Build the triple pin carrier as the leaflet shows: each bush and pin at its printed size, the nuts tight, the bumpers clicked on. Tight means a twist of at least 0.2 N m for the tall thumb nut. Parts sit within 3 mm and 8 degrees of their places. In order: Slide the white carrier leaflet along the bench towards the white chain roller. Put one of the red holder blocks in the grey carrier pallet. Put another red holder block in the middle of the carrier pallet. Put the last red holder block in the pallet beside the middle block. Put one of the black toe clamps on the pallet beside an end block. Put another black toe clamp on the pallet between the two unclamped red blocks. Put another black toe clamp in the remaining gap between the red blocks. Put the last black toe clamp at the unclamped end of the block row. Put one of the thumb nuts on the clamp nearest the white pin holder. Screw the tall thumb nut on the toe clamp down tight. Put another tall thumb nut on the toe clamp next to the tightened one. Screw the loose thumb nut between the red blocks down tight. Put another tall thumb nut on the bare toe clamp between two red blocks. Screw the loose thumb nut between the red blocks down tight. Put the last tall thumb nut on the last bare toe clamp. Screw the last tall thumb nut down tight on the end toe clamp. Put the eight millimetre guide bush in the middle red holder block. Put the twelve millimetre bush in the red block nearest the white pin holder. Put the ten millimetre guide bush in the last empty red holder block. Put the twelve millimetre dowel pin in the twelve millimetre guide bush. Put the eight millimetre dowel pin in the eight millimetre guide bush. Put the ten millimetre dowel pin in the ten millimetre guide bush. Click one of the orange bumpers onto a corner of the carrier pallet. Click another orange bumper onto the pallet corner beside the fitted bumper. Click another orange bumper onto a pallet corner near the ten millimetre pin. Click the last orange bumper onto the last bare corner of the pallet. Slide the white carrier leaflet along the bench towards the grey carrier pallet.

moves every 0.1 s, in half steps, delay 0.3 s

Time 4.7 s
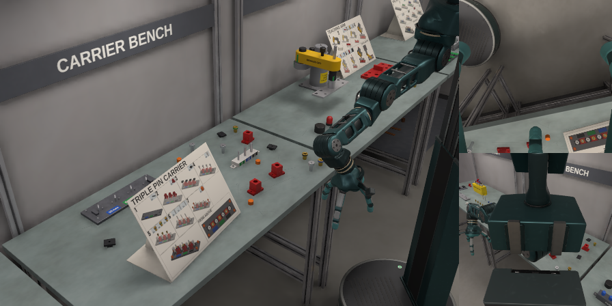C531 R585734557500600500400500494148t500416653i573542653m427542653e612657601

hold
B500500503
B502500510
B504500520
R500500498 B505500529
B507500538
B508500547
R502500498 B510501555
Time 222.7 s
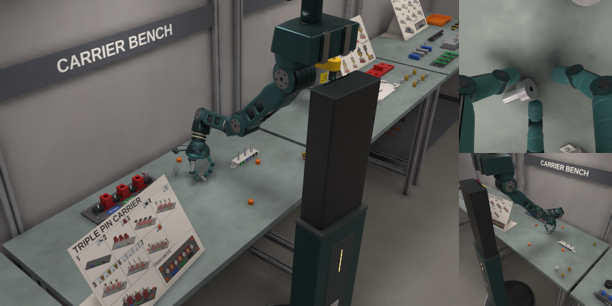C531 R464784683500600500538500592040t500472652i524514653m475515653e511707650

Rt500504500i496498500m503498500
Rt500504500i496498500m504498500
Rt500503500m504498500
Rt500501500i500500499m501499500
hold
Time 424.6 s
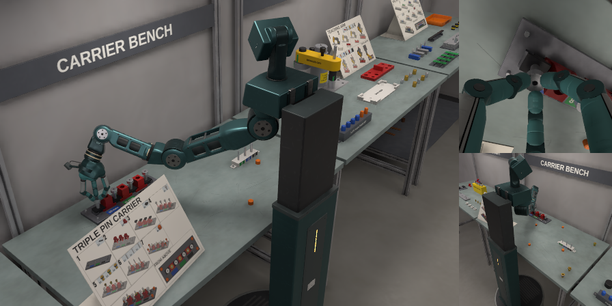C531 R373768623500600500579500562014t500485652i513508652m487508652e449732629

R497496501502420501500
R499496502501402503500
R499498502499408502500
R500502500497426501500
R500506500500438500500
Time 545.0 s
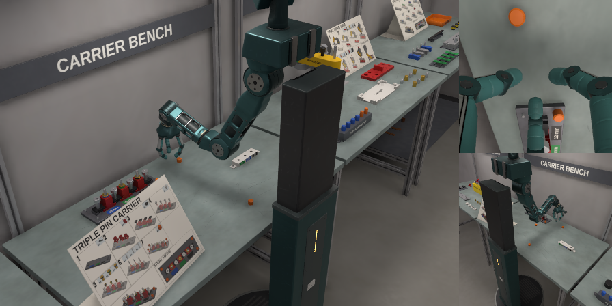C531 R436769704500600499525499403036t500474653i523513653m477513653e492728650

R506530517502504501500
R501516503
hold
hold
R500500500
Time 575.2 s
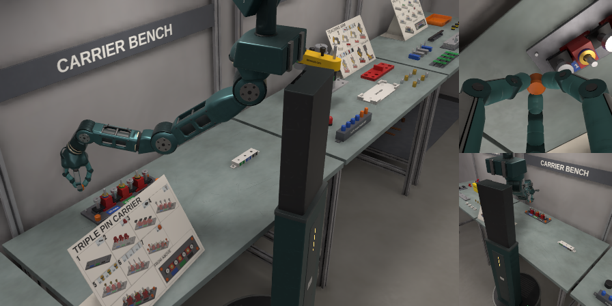C531 R360756622500600500597500475016t500485651i515508652m485508652e443703615

R500510500i484492492m517491490
Ri483492491m517491490
Ri483492491m517491490
Ri483492491m517491490
Ri483492491m517491490
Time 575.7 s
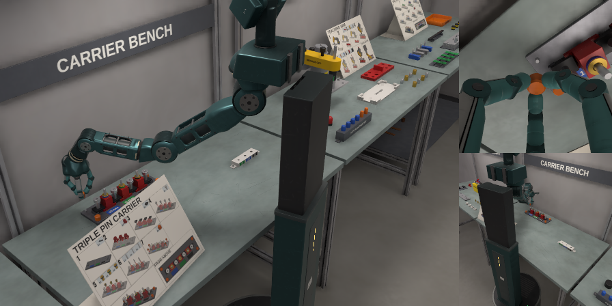C531 R360763622500600500597500475016t500485651i515509652m485508652e443711615

R500506500i483492491m517491490
R500520500i483492491m517491490
R501534498499500502500i483492491m517491490
R501542498i483492491m517491490
R502540501i483492491m517491490
R500524500i483492491m517492490
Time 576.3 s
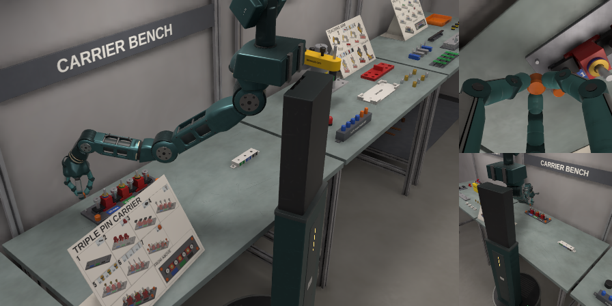C531 R360765622500600500597500475016t500485651i515509652m486508652e443711615

R500508500i483492491m517492490
Ri483492491m517492490
Ri483492491m517492490
Ri483492491m517492490
Ri483492491m517492490
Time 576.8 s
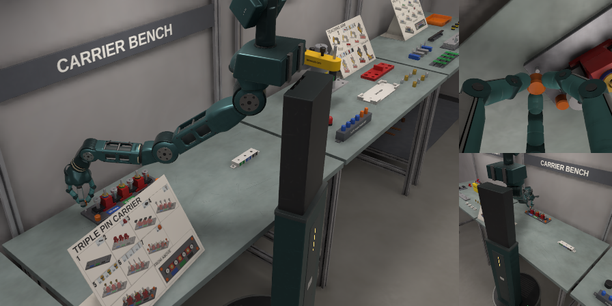C531 R360773622500600500597500475016t500485651i515509652m486508652e443712615

Ri483492491m517492491
Ri483492491m517492491
Ri483492491m517492491
Ri483492491m517492490
Ri483492491m517492490
Ri483492491m517492490
Ri483492491m517492491
Ri483492491m517492491
R502510501i483492491m517492491
R503526502501500498500i483492491m517492490
R503530502i483492491m518492490
R500520500i483492491m518492491
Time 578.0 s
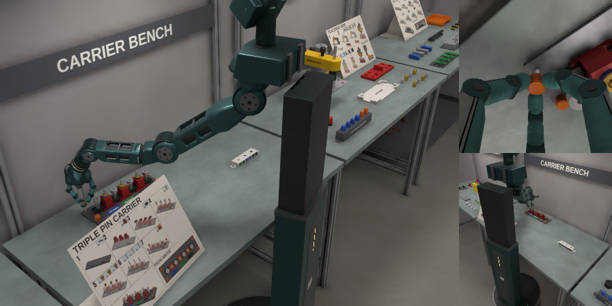C531 R360773622499600500597500475016t500485651i515509652m486508652e443712615

R498512499i483492491m517492491
R500510500i483492491m518492491
R500510500i483493491m518492490
R500510500i483493491m518492490
R500508500i483493491m518492490
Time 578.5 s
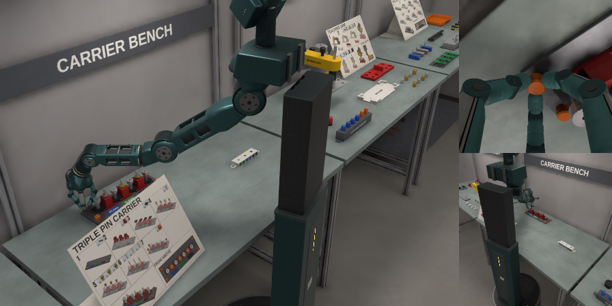C531 R360779622500600500597500475016t500485651i515509652m485508652e443711615

Ri483493491m518492490
Ri483493491m518492490
Ri483493491m518492490
Ri483493491m518492490
Ri483493491m518493490
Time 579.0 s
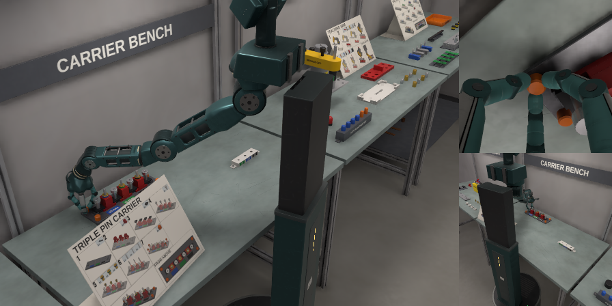C531 R361781622500600500597500475016t500485651i515509652m486508652e442710615

Rt500512494i482492490m519492489
R500508500i481491490m520491489
R500512500i480491489m520491488
R502516501t500512494i480491489m520491489
R500520500i481491490m520491489
R500522500i481492490m520491489
R503522500i481492490m520492489
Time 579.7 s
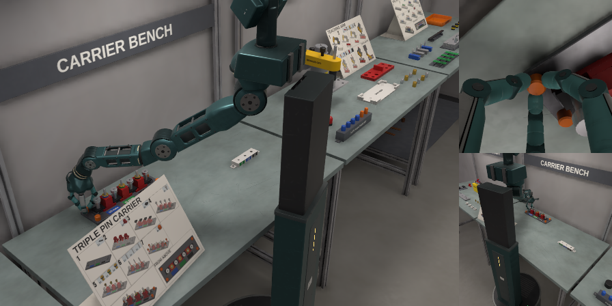C531 R360781622499600500597501475016t500485651i515508652m486508652e442709615

R502522501i481492490m520492489
R502520501i481492490m520492489
R502512501i481489489
R500506500
R500500500
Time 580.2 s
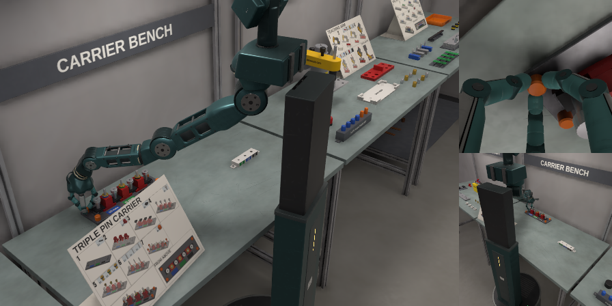C531 R360782622499600500597501475015t500485651i515509652m486508652e441708615

R502494501
R500492500
R500492500
hold
hold
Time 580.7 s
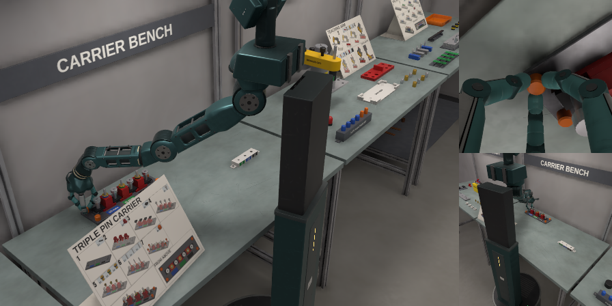C531 R361781622501600500597500475016t500485651i515508652m486508652e442711615

R500496500t500509496i487492493m513492493
R500498500t500503499i496498498m504498498
Rt500499500i501500500m499500500
Rt500499500
Rt500498500i501501500m499501500
Rt500498499i502501499m498501499
